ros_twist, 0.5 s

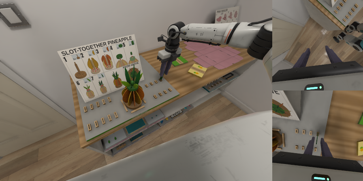R 547 -349 96, -1 0 -100, 17 -99 0, 27. L 407 472 332, 0 0 -100, -57 -82 0, 70. Base. Head -18 52. Camera 142 -23 532, 59 -19 -79, -31 -95 0

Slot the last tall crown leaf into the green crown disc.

right_twist: {linear: {x: 0.001, y: 0.000, z: -0.005}, angular: {x: 0.00, y: 0.00, z: 0.00}}
right_gripper: {position: 0.000}
left_twist: {linear: {x: 0.000, y: 0.000, z: 0.000}, angular: {x: 0.00, y: 0.00, z: 0.00}}
left_gripper: {position: 0.070}
cmd_vel: {linear: {x: 0.000, y: 0.000}, angular: {z: 0.000}}
head: {pan: 0.00, tilt: 0.00}
